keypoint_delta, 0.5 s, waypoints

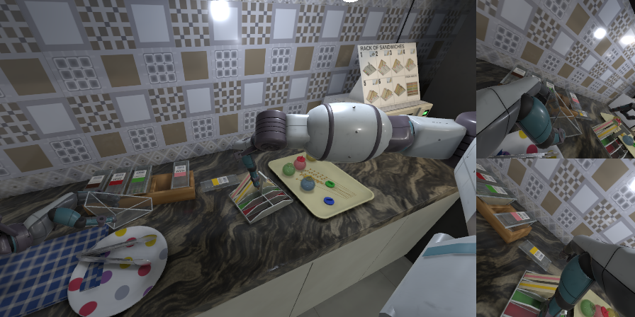R 28 433 548, 8 99 10, -46 -6 89, 85, tips 21 -13 152, 21 129 153, 9 55 93. L -371 443 375, 84 44 32, 37 -2 -93, 52, tips 21 -23 153, 30 -95 155, 5 -96 154. Base. Head -34 35. Camera 596, 0 57 82, 100 0 0

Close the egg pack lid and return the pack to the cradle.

R471504547492499519509502483t500517501i500489501m500500500 L500500500495500513505500487t503462489i499526494m500512497 B500500500
